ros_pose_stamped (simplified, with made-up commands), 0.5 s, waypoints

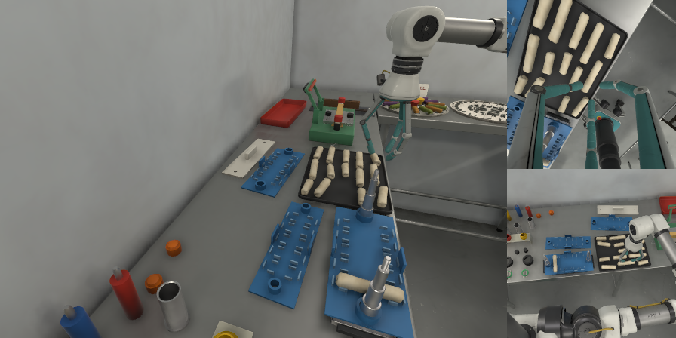R 420 -434 92, 0 0 -100, -100 -5 0, 38, tips 0 -26 199, 22 13 199, -22 13 199. Base. Camera 488 263 414, 35 -78 -52, -92 -40 -2
pose: {position: {x: 0.4205, y: -0.4341, z: 0.0920}, orientation: {x: -0.724, y: 0.690, z: 0.002, w: 0.002}}
gripper: {position: 0.0381}
thumb: {thumb_x: 0.0000, thumb_y: -0.0258, thumb_z: 0.1991}
index: {index_x: 0.0219, index_y: 0.0127, index_z: 0.1992}
middle: {middle_x: -0.0218, middle_y: 0.0126, middle_z: 0.1995}
base: {forward: 0.0000, left: 0.0000, turn_left: 0.000}

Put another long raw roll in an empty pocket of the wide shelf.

pose: {position: {x: 0.4203, y: -0.4430, z: 0.0308}, orientation: {x: -0.736, y: 0.677, z: -0.002, w: 0.001}}
gripper: {position: 0.0385}
thumb: {thumb_x: 0.0000, thumb_y: -0.0253, thumb_z: 0.1991}
index: {index_x: 0.0225, index_y: 0.0125, index_z: 0.1995}
middle: {middle_x: -0.0218, middle_y: 0.0125, middle_z: 0.1994}
base: {forward: 0.0000, left: -0.0001, turn_left: 0.000}
